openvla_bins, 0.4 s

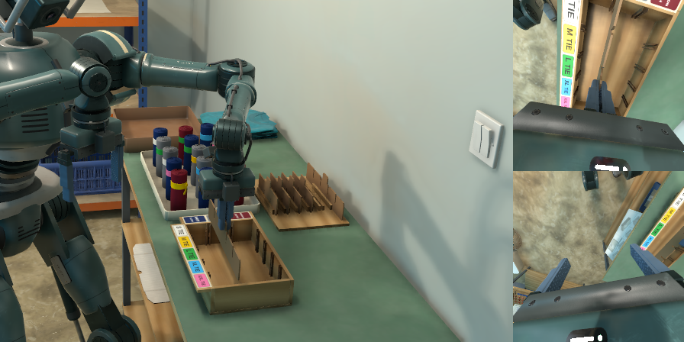R -306 25 1475, -6 91 40, 59 -29 75, 110. L -69 112 1699, -7 90 43, 96 -6 28, 2. Base. Camera 921, 6 -91 -40

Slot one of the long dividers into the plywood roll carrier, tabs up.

128 128 128 128 128 128 255 128 139 131 127 128 127 1 128 128 128
